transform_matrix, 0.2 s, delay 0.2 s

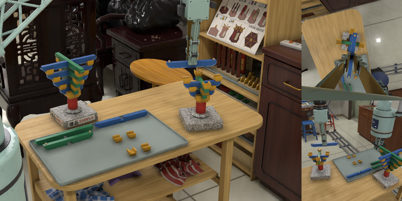R 925 380 292, -3 -1 -100, -35 -94 1, 15. Base. Camera -79 -1015 923, 46 78 -43, 86 -51 -1
matrix: 0.938 -0.346 -0.026 0.925 -0.346 -0.938 -0.005 0.380 -0.023 0.014 -1.000 0.292; gripper: 0.015
base: 0.000 0.000 0.000

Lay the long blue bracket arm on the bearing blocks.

matrix: 0.933 -0.361 -0.002 0.975 -0.361 -0.933 0.000 0.375 -0.002 0.000 -1.000 0.267; gripper: 0.000
